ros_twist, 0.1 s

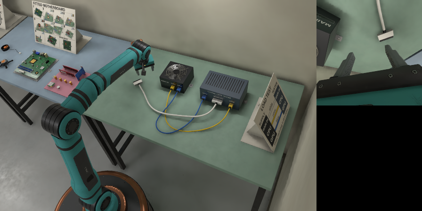R 675 321 109, 11 29 -95, -94 34 0, 76. Base. Camera 200 -759 1227, 27 57 -78, 80 -58 -15

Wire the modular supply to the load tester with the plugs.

twist: {linear: {x: -0.102, y: 0.075, z: -0.127}, angular: {x: -0.01, y: 0.00, z: 0.36}}
gripper: {position: 0.076}
cmd_vel: {linear: {x: 0.000, y: 0.000}, angular: {z: 0.00}}
